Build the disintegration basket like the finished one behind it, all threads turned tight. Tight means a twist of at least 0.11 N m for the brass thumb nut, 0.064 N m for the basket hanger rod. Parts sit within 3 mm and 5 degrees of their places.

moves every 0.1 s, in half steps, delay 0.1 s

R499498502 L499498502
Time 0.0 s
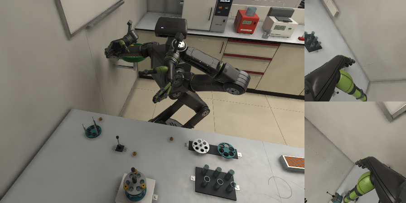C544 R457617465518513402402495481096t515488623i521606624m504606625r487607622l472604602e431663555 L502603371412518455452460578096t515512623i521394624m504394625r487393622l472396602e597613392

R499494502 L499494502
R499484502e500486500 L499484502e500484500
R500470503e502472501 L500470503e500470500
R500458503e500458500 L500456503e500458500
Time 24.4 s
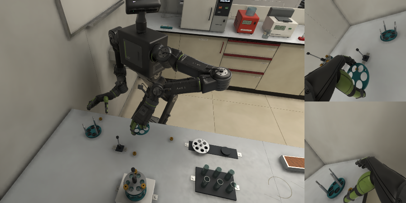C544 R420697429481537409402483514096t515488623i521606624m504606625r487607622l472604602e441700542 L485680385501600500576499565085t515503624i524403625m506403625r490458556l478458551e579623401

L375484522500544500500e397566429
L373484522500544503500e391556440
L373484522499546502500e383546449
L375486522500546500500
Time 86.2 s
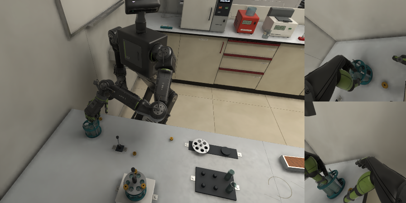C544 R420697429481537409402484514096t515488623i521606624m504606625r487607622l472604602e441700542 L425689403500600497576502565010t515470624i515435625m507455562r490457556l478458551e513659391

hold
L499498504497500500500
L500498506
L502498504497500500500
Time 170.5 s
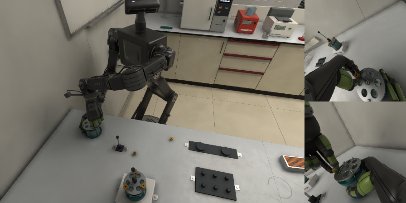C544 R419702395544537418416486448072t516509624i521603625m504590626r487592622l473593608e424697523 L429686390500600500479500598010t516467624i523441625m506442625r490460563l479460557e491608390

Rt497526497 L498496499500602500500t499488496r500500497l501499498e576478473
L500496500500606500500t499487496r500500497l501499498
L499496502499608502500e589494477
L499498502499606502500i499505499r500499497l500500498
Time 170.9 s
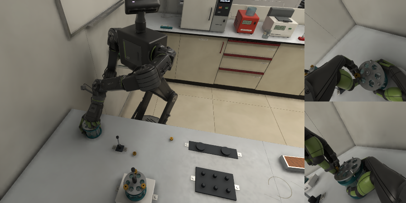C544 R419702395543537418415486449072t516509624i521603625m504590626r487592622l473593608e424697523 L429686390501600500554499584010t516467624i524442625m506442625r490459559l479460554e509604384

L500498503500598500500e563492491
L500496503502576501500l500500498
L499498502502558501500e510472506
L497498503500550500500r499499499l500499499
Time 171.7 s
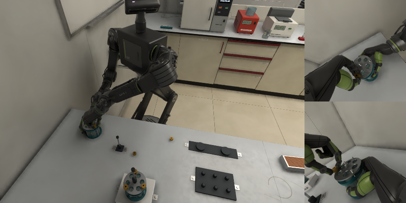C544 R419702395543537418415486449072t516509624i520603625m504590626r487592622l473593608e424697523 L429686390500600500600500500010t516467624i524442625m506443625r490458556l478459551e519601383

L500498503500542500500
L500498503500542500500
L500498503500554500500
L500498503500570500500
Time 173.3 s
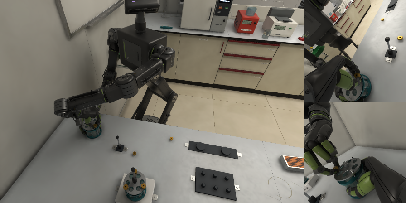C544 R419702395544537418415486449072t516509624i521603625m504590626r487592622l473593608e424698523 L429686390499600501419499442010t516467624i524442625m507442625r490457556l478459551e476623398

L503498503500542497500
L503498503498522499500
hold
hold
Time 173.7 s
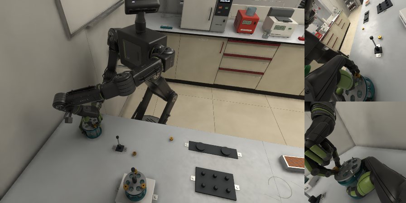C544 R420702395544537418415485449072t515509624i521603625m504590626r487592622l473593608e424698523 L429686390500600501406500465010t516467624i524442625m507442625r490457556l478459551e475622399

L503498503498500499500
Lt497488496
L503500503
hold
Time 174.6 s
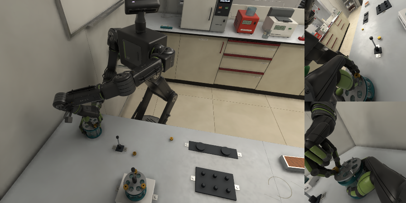C544 R420702395544537418416485449072t515509624i521603625m504590626r487592622l473593608e424698523 L430686390500600500406500465010t515467624i524442625m507442625r490457556l478459551e475622399

Rt497526497 L502494501500484500500t500499500i500501500m500501500
L502494501500466500500t500502500i500498500m500498500
L503492503500448500500t500504500i500496500m500496500e509504492
L502492501500420500500t500506500i500492500m500492500r500501502l500501502e523504483
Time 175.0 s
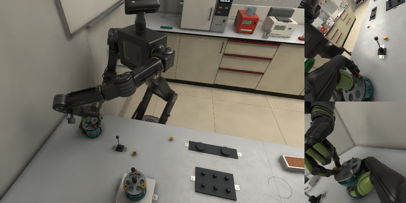C544 R420702395544537418416485448072t515509624i521603625m504590626r487592622l473593608e424697523 L430686390500600500418501443015t515470624i524440625m507440625r490457556l478459551e476623398

L502492501500398500500t501505500i500493500m500493500r500501504e547506467
L502494501500388500500t500502500l500502505e572508454
L502494501502386501500r500501506l500501503
L502494501502384501500t500499500r500500504e607496450
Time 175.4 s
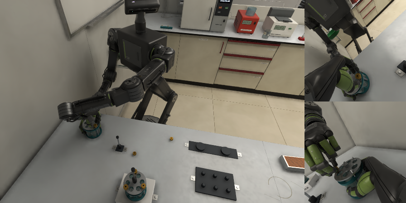C544 R420702395544537418416486448072t515509624i521603625m504590626r487592622l473593608e424698523 L429685391501600500485500401026t515474624i524433625m507433625r490459560l478461555e491625388

L500496500499384502500r500500503l501500502
L500496500499386502500r500500502e610484468
L499496502500388503500r500500502
Re501498498 L499496502500400503500l500500502e579468489
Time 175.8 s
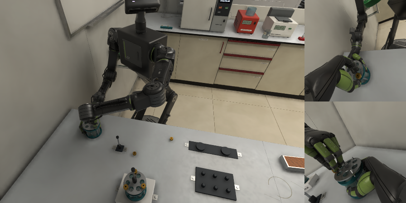C544 R420701395544537418416485448072t515509624i521603625m504590626r487592622l473593608e424696523 L429684390501600500565499424025t515474624i524433625m507433625r490459564l479461557e514621381

Rt498526497 L500498503500412503500r500501501
L499496504500420503500r500501501e536448502
L499498504502436501500r500501501l500500501e510440506
L500498503500450500500
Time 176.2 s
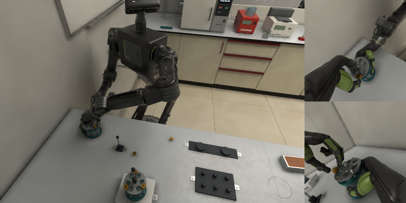C544 R420702395544537418416485448072t515509624i521603625m504590626r487592622l473593608e424697523 L429685390500600500596500474025t515473624i524433625m507433625r490460566l478461559e522610381

L499496502500456500500e483436514
L500498503500456500500e480446514
Rm499492499 L502498504501454498500e488474508
L502498504501448498500e503512497
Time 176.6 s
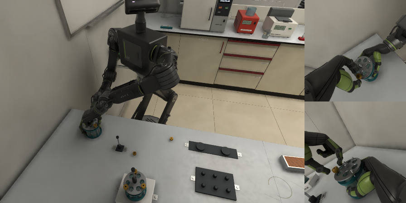C544 R420702395544537418416485448072t515509624i521603625m504590626r487592622l473593608e424697523 L429685390501600501600499507025t515473624i524433625m507433625r490460566l478461559e519599384

L499496502500444500500
L500498500499442502500
L499496502499436502500
L499498502500416500500
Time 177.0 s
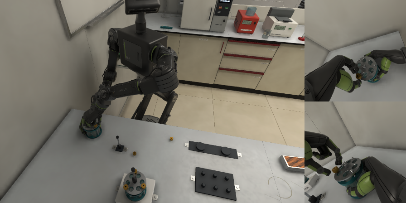C544 R420702395544537418416485448072t515509624i521603625m504590626r487592622l473593608e424698523 L429685390500600500587500549025t515473624i524433625m507433625r490460566l478461559e518604383

L499498502500396500500e426508510
L500500503500386500500e406500519
L500500503500384500500
L502502504500386500500e404516531
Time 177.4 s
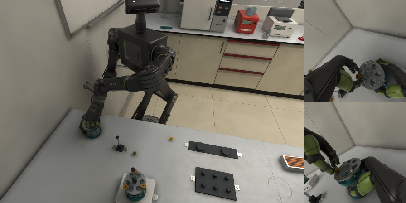C544 R420702395544537418416485448072t515509624i521603625m504590626r487592622l473593608e424697523 L429685390499600500523500597025t515473624i524433625m507433625r490460566l478461559e500606386

L503504505501390498500
L502502504501406498500
L503504503501428498500e452522522
L503504503501452498500
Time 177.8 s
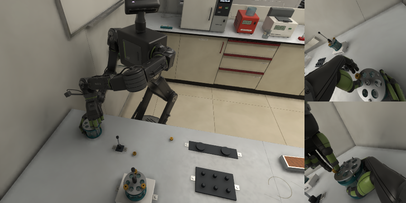C544 R420702395544537418416486448072t515509624i521603625m504590626r487592622l473593608e424697523 L429686390500600500455500589025t515473624i524433625m507433625r490460566l478461559e486611392

L503506503500470500500
L502504501500486500500
L502500501500496500500
hold
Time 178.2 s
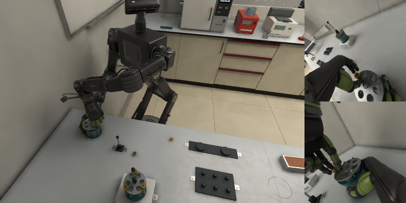C544 R420702395544537418416485448072t515509624i521603625m504590626r487592622l473593608e424697523 L430687390500600500442500582025t515473624i524433625m507433625r490460566l478461559e484613393

hold
hold
hold
L499498502
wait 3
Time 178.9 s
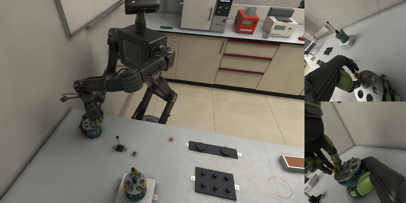C544 R420702395544537418416485448072t515509624i521603625m504590626r487592622l473593608e424697523 L429687390500600500443500582025t515473624i524433625m507433625r490460566l478461559e483613393

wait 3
L502496501t500495500i500505500m500505500
L502494501
L502494501i500505500m500505500
Lt500496500i500505500m500505500
L502498501500504500500t500496500
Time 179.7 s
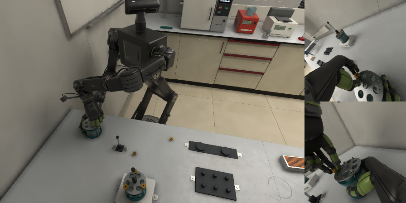C544 R420702395544537418416485448072t515509624i521603625m504590626r487592622l473593608e424697523 L429686390500600500443500582016t515469624i524438625m507438625r490460566l478461559e484612393

L502498501500508500500t500498499i499501499m500501499
L502498501500520500500t501493498i499502499m499502498r500500499l501500499
L502498501500536500500t501488496i499504498m499505497r500500497l501500497
L500496500500556500500t501487496i499506498e530478487
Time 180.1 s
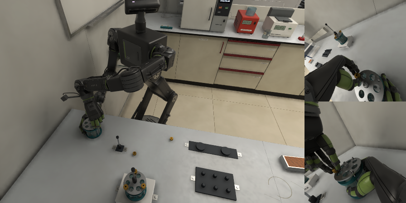C544 R420702395544537418416485448072t515509624i521603625m504590626r487592622l473593608e424697523 L429686390500600500453500588013t515468624i524440625m506440625r490460565l479461559e486611392

L501496498499572502500i499507498m500506498r500500497
L500496500499588502500t500488496r500500497l501500498
L500496500500600500500l501499498e575482472
L498496499500606500500t499488496r500500497l500499498
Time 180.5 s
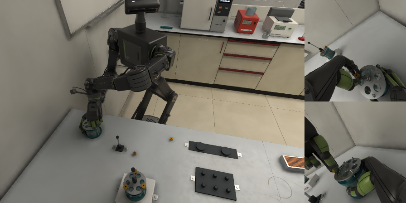C544 R420702395544537418415486449072t516509624i521603625m504590626r487592622l473593608e424697523 L429686390500600501510499599010t516467624i524442625m506442625r490460562l479461556e498607387

L500496500499606502500m500504498r500500497l500500498e589490477
L500496500499606502500
L499496502499604502500i499504499r500499497l500499498e573492489
Rt497526497 L499496502500584503500
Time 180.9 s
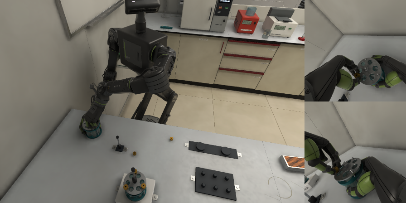C544 R420702395543537418415486449072t516509624i521603625m504590626r487592622l473593608e424697523 L429686390501600500579499561010t516467624i524442625m506442624r490460559l479460553e516605383

L499496502502562501500e517476504
L499496502500552500500t498488496i499505498r500499499l500499499
L499496502500552500500
L497496500500548500500
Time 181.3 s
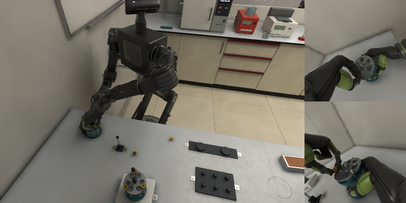C544 R420702395543537418415486449072t516509624i521603625m504590626r487592622l473593608e424697523 L429687390501600501598499518010t516466624i524441625m506441625r490459557l478458552e518600384

L497496500499544502500r499499499l500500499e511532491
L497496500499544502500e526566483
L499496502499544502500
L499496502500546500500
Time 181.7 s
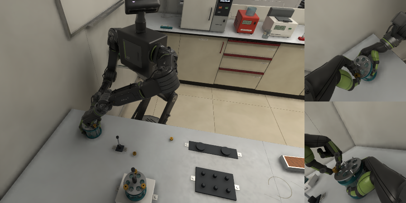C544 R419702395543537418415486449072t516509624i520603625m504590626r487592622l473593608e424697523 L429687390500600500599500484010t516467624i524442625m506442624r490458556l478458551e522609381

L500498503500558500500
Rt496526497 L500496503500572500500
L500496503500584500500
L499498504500596500500e431536509
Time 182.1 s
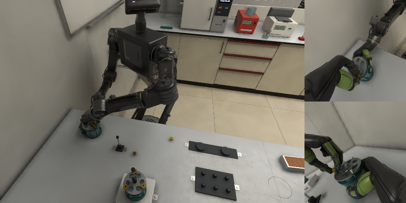C544 R419702395543537418415486449072t515509625i520603625m504590626r487592622l473593608e424697523 L429686390500600500580500441010t516466624i524441625m506442624r490458556l478458551e517621381

L500498506500604500500
L500498506498608499500t497488496r500499500e397518527
L502498507498610499500
L502498507500610497500e390508547
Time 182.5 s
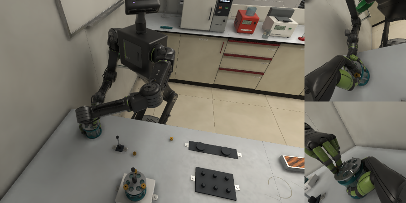C544 R419702395543537418415486449072t515509625i520603625m504590626r487592622l473593608e424698523 L429686390499600500516500401010t515466624i524441625m506441624r490458556l478458551e497625386

L503498505500610497500
L503498505498610499500e409496553
Ri502489503 L503498505498606499500
L503498505498592496500
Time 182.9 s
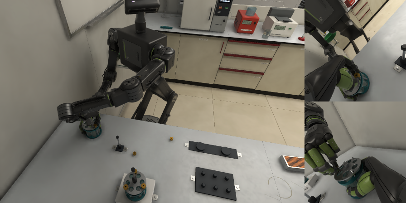C544 R419702395543537418415486449072t515509625i520603625m504590626r487592622l473593608e424697523 L429686390498600501439499421010t515466624i524441625m506441625r490457556l478458551e479624396

L505498504498574496500
L505498504497556497500
L505498504497538497500e488488508
L505498504498518499500
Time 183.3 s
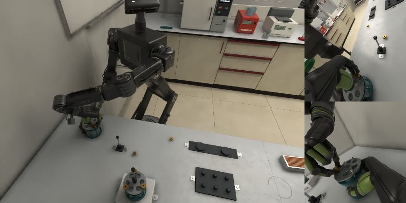C544 R420702395544537418415485449072t515509624i521603625m504590626r487592622l473593608e424698523 L429686390499600501408500460010t514466624i524442625m506441624r490457556l478458551e475622399

hold
hold
hold
Rt498526496
hold
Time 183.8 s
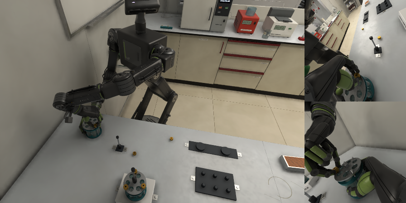C544 R420702395544537418416485448072t515510624i521603625m504590626r488592622l473593608e424698523 L429686390500600500407500464010t514466624i524442625m506441624r490457556l478458551e475622399

Rt498526497 Lt498491497i499504499m500504499
L503496503500494500500t499496499i500501500m500501500
L503492503500486500500t500501500i500499500m500499500
L502492501500470500500t500503500i500497500m500497500
L502492501500450500500t500504500i500495500m500495500
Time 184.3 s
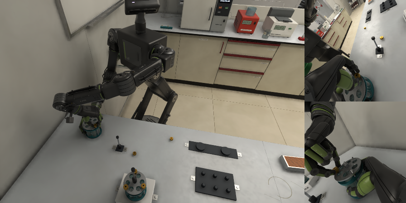C544 R420702395544537418416485448072t515509624i521603625m504590626r487592622l473593608e424698523 L429686390500600500412500453014t514469624i524440625m506440625r490457556l478458551e475622398

L502494501500422500500m500496500
L502494504500398500500i500497500m500497500r500500501l500500501e544506467
L502494501500388500500t501502500i500498500m500498500r500502504l500501504
L500494500502388501500i500498500m500498500r500501503l500501503
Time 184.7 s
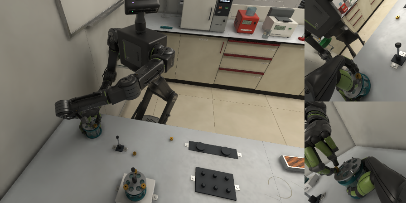C544 R420702395544537418416485448072t515509624i521603625m504590626r487592622l473593608e424697523 L429685390500600499463500407021t514471624i524436625m506435625r490458557l478459552e485624391

L502496501502386501500r500502506l501502505e601502450
L502496501502386501500r500501505l501501502
L500496500502384501500i500499500m500499500r500500504e614482466
L500496500499386502500r500500502l500500502
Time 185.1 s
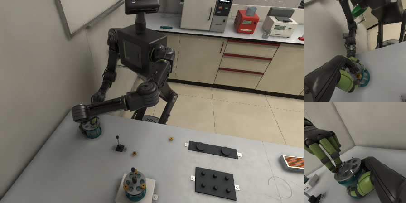C544 R420702395544537418416485448072t515509624i521603625m504590626r487592622l473593608e424698523 L429685390501600500547500412024t515472624i524434625m506434625r490460563l478460556e508623382

L500496503499398502500r500500502
L499498504500414503500r500500502e559462496
L497498503500424503500r500500502l501500502
L500496503502436501500e515444505
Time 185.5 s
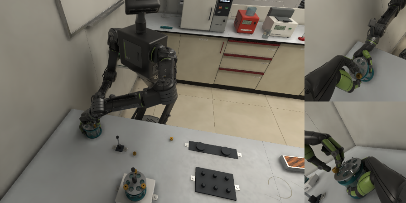C544 R420702395544537418416485448072t515509624i521603625m504590626r487592622l473593608e424698523 L429685390500600500592500462024t515473624i524433625m506433625r490459566l478460558e521614381

Rt498526497i501489503 L500496503502448501500
L500498503500452500500
L500500503500452500500
L499496504500452500500e488472508
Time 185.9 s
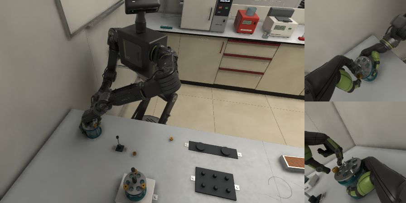C544 R420702395544537418416485448072t515509624i521603625m504590626r487592622l473593608e424697523 L429685390500600500600500499024t515473624i524433625m506433625r490459566l479460559e520601383

L500498506501448498500e500512497
L502498501501442498500
L501496498500440500500
L499498502499434502500
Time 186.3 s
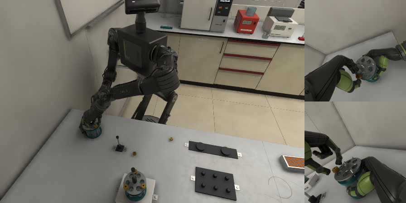C544 R420702395544537418416485448072t515509624i521603625m504590626r487592622l473593608e424697523 L429684390501600501592499539024t515473624i524433625m506433625r490459566l479460559e519604383

L497498503500416500500
L499498502500398500500e424506511
L500500503500390500500
L500500503500386500500e400508527
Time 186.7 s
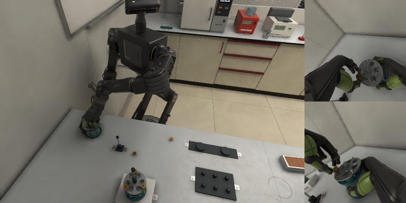C544 R420702395544537418416485448072t516509624i521603625m504590626r487592622l473593608e424697523 L429684390500600501544500590024t515473624i524433625m506433625r490459566l479460559e506606384

L502502504501384498500
L502502504501390498500e414520532
L503502505501408498500
L503502503500428497500
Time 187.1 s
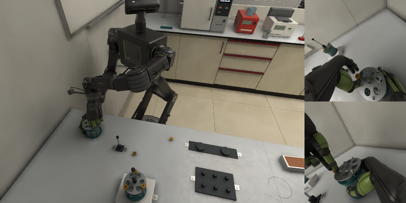C544 R420702395544537418416485448072t515509624i521603625m504590626r487592622l473593608e424697523 L429685390499600501466499594024t515473624i524433625m506433625r490459566l479460559e488610390

L503506503500450497500
L502506504500468500500
hold
L502500501500496500500
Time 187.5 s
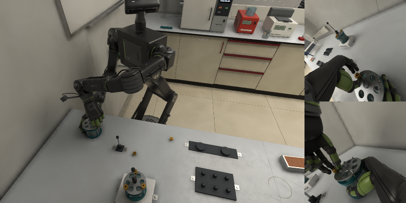C544 R420702395544537418416485449072t515509624i521603625m504590626r487592622l473593608e424697523 L430686390500600500442500582024t515473624i524433625m506433625r490459566l479460559e484614393

hold
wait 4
Lt500492500i500508500m500509500
L500496500499502502500t500498500i500501500m500501500
Rt497526497 Lt501491498i499504499m500504498r500500498l500500499
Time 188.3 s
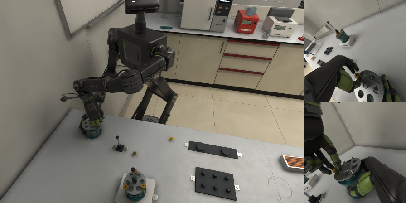C544 R420702395544537418416485449072t516509624i521603625m504590626r487592622l473593608e424697523 L430686390500600500442500582018t515470624i524437625m506437625r490459566l479460559e484614393

L500498500500502500500t500502500i500504500m500505500r500501500l500501501
L502498501500504500500i500503501m500504501
L502498501500508500500t500503501i500503501r500500501
L500498503500520500500t501497500i500501500m500500499
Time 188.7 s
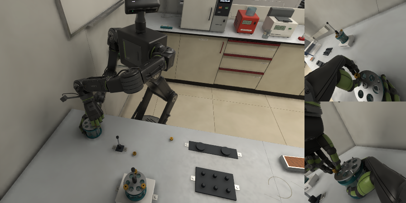C544 R420702395544537418416485449072t515509624i521603625m504590626r487592622l473593608e424697523 L429686390500600500445500583015t515470624i524440626m506440626r490460566l479461560e484613392

L500498503500536500500t501490498i499504498m500503498r500499498l501499498e518486492
L502498501500554500500t502484495i499506497m500506497r500500497
L500498500500570500500t501484495i499507497m500507497l501500497
L500498500499586502500t501484495i499508498m500508497r500500497l501500497e558478476
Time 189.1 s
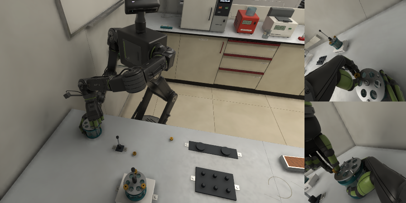C544 R420702395544537418415486449072t515509624i521603625m504590626r487592622l473593608e424697523 L429686390500600500475500597010t516467624i524441625m506442624r490460564l479461558e491610389

L500496500499596502500t500483494i498508497r500500497
L498496499500602500500t501482493i498508497m500509496r500500497l500500498e580484474
L498496499500604500500r500500497l500500498
L499496502499604502500l500500498e584494483
